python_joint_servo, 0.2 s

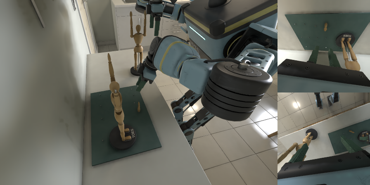R joints 122 28 -60 120 -67 115 -81, 349 -111 372, 0 0 -100, 0 100 0, 110. L joints 129 43 -104 128 -109 76 -98, 465 151 205, 41 -5 -91, 12 99 0, 32. Torso joints 420. Base. Camera 530 634 629, -9 -72 -69, -99 13 0
right.servo_j([2.132, 0.488, -1.047, 2.088, -1.162, 2.007, -1.421])
right.gripper.move(0.110)
left.servo_j([2.248, 0.754, -1.809, 2.241, -1.907, 1.329, -1.714])
left.gripper.move(0.032)
torso.move(0.420)
base.move(0.000, 0.000, 0.000)

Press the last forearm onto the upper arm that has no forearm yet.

right.servo_j([2.130, 0.488, -1.047, 2.089, -1.162, 2.006, -1.421])
left.servo_j([2.146, 0.730, -1.868, 2.231, -2.052, 1.291, -1.630])
